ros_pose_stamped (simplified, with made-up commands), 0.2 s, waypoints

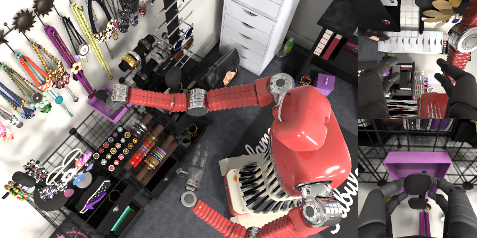R 810 -392 828, 35 -34 -87, 67 74 -2, 42, tips 18 -29 146, 18 29 146, -18 31 146, -18 -31 146. L 422 -115 745, -42 -91 -1, 0 -1 100, 79, tips 18 48 146, 18 -48 147, -18 -48 147, -18 48 146. Camera 511 324 2089, 0 -42 -91, -99 13 -6
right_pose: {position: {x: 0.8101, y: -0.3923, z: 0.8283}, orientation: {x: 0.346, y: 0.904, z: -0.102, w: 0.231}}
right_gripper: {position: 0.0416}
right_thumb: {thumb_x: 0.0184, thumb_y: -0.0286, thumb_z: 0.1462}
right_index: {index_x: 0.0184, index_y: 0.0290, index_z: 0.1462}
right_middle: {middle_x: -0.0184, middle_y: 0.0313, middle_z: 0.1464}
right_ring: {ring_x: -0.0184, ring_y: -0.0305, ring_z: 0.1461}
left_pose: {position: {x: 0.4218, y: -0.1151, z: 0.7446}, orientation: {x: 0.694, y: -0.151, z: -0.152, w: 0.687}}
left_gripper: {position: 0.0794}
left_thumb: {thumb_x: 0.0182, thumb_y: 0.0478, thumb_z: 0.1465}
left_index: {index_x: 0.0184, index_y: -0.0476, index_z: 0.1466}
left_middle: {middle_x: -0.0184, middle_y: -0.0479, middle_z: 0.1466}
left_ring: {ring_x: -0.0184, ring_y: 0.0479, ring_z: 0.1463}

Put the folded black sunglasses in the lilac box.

right_pose: {position: {x: 0.8109, y: -0.3931, z: 0.8238}, orientation: {x: 0.346, y: 0.903, z: -0.102, w: 0.232}}
right_gripper: {position: 0.0269}
right_thumb: {thumb_x: 0.0184, thumb_y: -0.0184, thumb_z: 0.1429}
right_index: {index_x: 0.0184, index_y: 0.0120, index_z: 0.1419}
right_middle: {middle_x: -0.0184, middle_y: 0.0134, middle_z: 0.1417}
right_ring: {ring_x: -0.0184, ring_y: -0.0137, ring_z: 0.1422}
left_pose: {position: {x: 0.4217, y: -0.1150, z: 0.7444}, orientation: {x: 0.694, y: -0.151, z: -0.152, w: 0.687}}
left_gripper: {position: 0.0801}
left_thumb: {thumb_x: 0.0182, thumb_y: 0.0474, thumb_z: 0.1465}
left_index: {index_x: 0.0184, index_y: -0.0474, index_z: 0.1465}
left_middle: {middle_x: -0.0184, middle_y: -0.0483, middle_z: 0.1466}
left_ring: {ring_x: -0.0184, ring_y: 0.0482, ring_z: 0.1463}
